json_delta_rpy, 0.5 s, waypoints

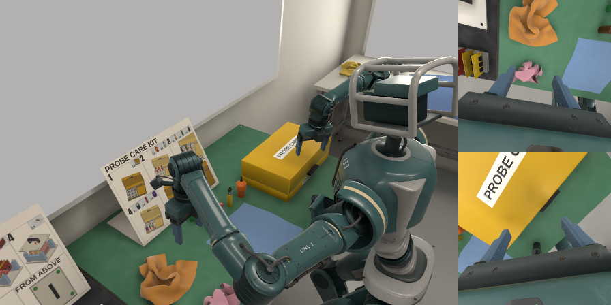R 333 -199 980, 12 -12 -99, -61 -80 2, 94. L 380 441 1048, 1 1 -100, 0 -100 -1, 69. Base. Camera -109 932 1753, 49 -67 -56, -81 -59 0

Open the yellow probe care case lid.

{"right": {"position": {"x": -17.6, "y": -36.5, "z": -14.5}, "rotation": {"roll": 0.8, "pitch": 0.6, "yaw": 25.4}, "grip": 0.94}, "left": {"position": {"x": 0.0, "y": -0.1, "z": 0.1}}}
